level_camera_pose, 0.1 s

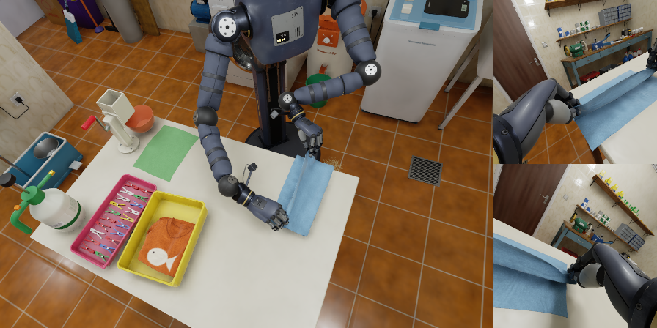R 13 945 362, 49 84 -22, 68 -53 -50, 0, tips 14 45 124, 22 50 126, 5 52 126, -12 46 122, -28 49 110. L 132 944 625, 5 82 -58, -70 44 56, 0, tips 15 -44 124, 22 -52 126, 3 -45 124, -13 -47 122, -28 -49 109. Base. Camera 1879, -10 84 53, 99 12 0
R503736341549584478568447450000t500500500i500500500m500500500r500500500l500500500 L533736406505582442430544556000t500500500i500500500m500500500r500500500l500500500 B500500500

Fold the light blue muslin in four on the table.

R500740342550583477568446450000t505532482i496480490m500489494 L530739408510580441432549555000t505467481i496523489m502508495
